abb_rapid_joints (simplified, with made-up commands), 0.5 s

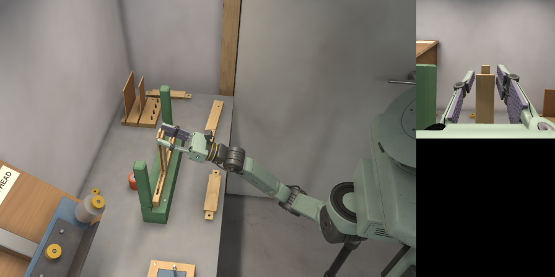R joints 71 42 -54 127 -152 32 18, 805 -136 262, 93 12 34, 12 -99 2, 45. Torso joints 614. Base. Camera 503 620 1059, 14 -69 -71, -98 -22 1
MoveAbsJ [71.4,41.7,-53.9,126.6,-152.2,31.8,17.5], v10, fine, tool0;
g_MoveTo 45.4;
Set_torso [613.8];
Set_base [0.0,0.0,0.0];

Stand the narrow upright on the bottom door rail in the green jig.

MoveAbsJ [72.3,41.6,-54.6,127.2,-151.6,34.0,17.1], v20, fine, tool0;
g_MoveTo 48.1;
Set_base [-0.1,-0.1,0.0];
